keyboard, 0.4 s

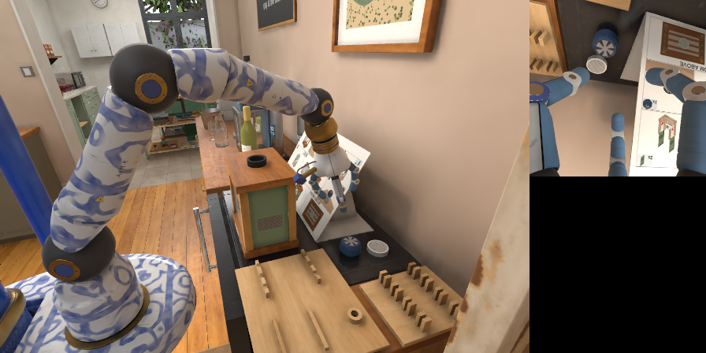R 169 360 603, 28 95 13, 3 -14 99, 72, tips 0 -44 147, 38 22 147, -38 22 146. Base. Camera 539, -3 44 90, 100 6 0

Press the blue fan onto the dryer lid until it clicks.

> d18 f72 s20 k2 q7 l7
